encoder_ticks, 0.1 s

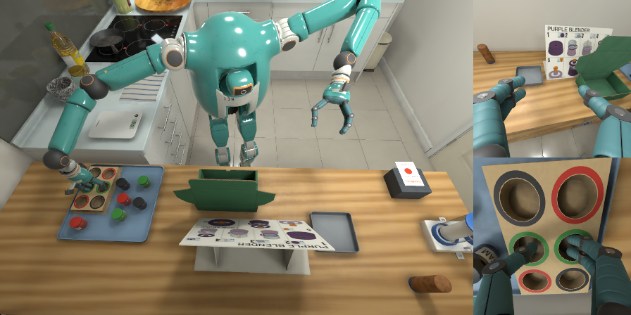R joints 24 85 -31 57 95 -74 82, 340 -700 27, 0 0 -100, -27 -96 0, 46, tips 0 -32 146, 12 31 147, -12 31 147. L joints -14 119 18 132 -134 13 -18, 468 245 302, 75 -45 -48, -48 -87 6, 83, tips 0 51 145, 12 -50 146, -12 -50 147. Torso joints 479. Base. Camera 872 -180 882, -52 12 -85, 24 97 -1
2327,3014,1699,2700,3128,1204,2977,46,0,-32,146,12,31,147,-12,31,147,1894,3401,2251,3545,520,2200,1840,83,0,51,145,12,-50,146,-12,-50,147,479,0,0,2048

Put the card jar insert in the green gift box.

2327,3014,1699,2700,3127,1204,2977,26,0,-21,146,12,20,147,-12,20,147,1893,3401,2251,3545,520,2200,1840,84,0,51,145,12,-50,146,-12,-50,147,479,0,0,2048
